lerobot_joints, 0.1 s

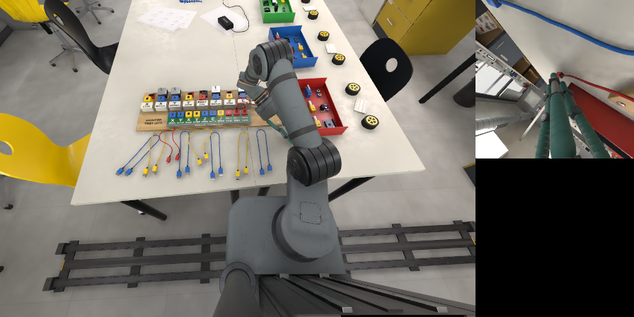R joints 9 -31 62 89 -58 104 -137, 439 -69 34, -55 -67 -50, 31 40 -86, 19. Torso joints 636. Base. Head 0 63. Camera 3 168 700, 45 0 -89, 0 -100 0
{"j1.pos": 9.0, "j2.pos": -30.8, "j3.pos": 61.7, "j4.pos": 88.8, "j5.pos": -57.5, "j6.pos": 104.1, "j7.pos": -137.0, "grip.pos": 15, "t1.pos": 635.9, "forward.pos": 0.0, "left.pos": 0.0, "turn_left.pos": 0.0, "pan.pos": 0.0, "tilt.pos": 63.1}

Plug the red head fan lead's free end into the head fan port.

{"j1.pos": 10.0, "j2.pos": -31.9, "j3.pos": 62.7, "j4.pos": 90.2, "j5.pos": -56.4, "j6.pos": 101.0, "j7.pos": -134.7, "grip.pos": 15, "t1.pos": 635.9, "forward.pos": 0.0, "left.pos": 0.2, "turn_left.pos": 0.0, "pan.pos": -0.1, "tilt.pos": 63.1}
